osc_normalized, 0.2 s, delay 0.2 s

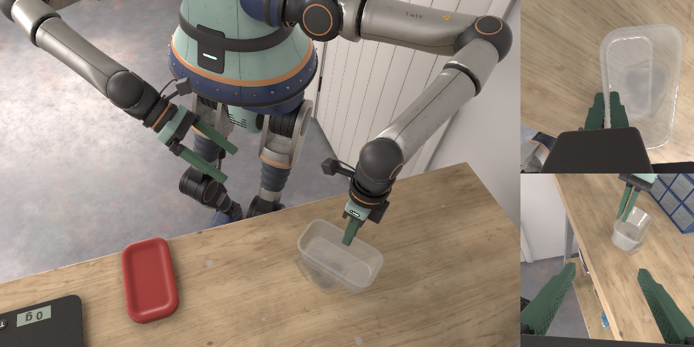R 364 173 154, -12 81 -57, 93 30 22, 80. L 347 443 55, 9 -2 -100, 99 -12 9, 6. Camera 791 478 807, -53 -28 -80, -47 88 0

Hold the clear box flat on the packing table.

[-0.015, 0.128, -0.151, 0.114, 0.106, -0.154, -1.00, -0.057, -0.138, 0.120, -0.001, 0.000, -0.014, 1.00]
